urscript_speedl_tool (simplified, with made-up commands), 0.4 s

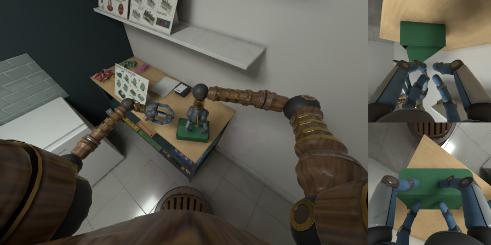R 81 694 450, 0 100 -7, -62 6 78, 80, tips 0 -49 178, 49 1 179, 0 50 179, -50 0 179. L -95 691 530, 89 45 2, -33 62 71, 30, tips 0 25 179, 25 0 179, 0 -25 179, -25 0 179. Base. Head 5 55. Camera 862, 0 82 57, 100 0 0

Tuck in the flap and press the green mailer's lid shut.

right: speedl(in_tool([0.034, -0.035, -0.012, -0.37, -0.37, 0.00]), a=5)
right: rq_move(151)
right: set_thumb([0.000, 0.000, 0.000])
right: set_index([0.004, -0.002, 0.001])
right: set_middle([0.000, 0.000, 0.000])
right: set_ring([0.000, 0.000, 0.000])
left: speedl(in_tool([0.000, -0.001, 0.000, 0.00, 0.00, 0.00]), a=5)
left: rq_move(217)
left: set_thumb([0.000, 0.000, 0.000])
left: set_index([0.000, 0.000, 0.000])
left: set_middle([0.000, 0.000, 0.000])
left: set_ring([0.000, 0.000, 0.000])
set_base([0.000, 0.000, 0.000])
set_head([0.00, 0.00])
